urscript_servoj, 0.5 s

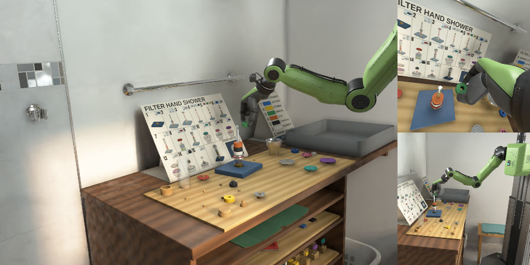R joints 23 25 91 -84 57, 593 -379 182, 18 11 -98, 55 -84 0, 15, tips 15 25 124, 15 66 125, 7 44 64, -10 42 57. Torso joints 804. Base. Camera 513 914 427, 19 -96 -21, -98 -19 -6
servoj([0.4082, 0.4304, 1.5943, -1.4698, 0.9974])
rq_move(214)
set_thumb([0.015, 0.025, 0.124])
set_index([0.015, 0.066, 0.125])
set_middle([0.007, 0.044, 0.064])
set_ring([-0.010, 0.042, 0.057])
set_torso([0.804])
set_base([0.000, 0.000, 0.0000])

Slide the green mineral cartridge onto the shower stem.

servoj([0.4454, 0.3845, 1.6533, -1.5343, 0.9156])
rq_move(253)
set_thumb([0.016, 0.039, 0.121])
set_index([0.017, 0.052, 0.121])
set_middle([0.007, 0.045, 0.062])
set_ring([-0.010, 0.043, 0.056])
set_base([0.000, 0.000, -0.0003])
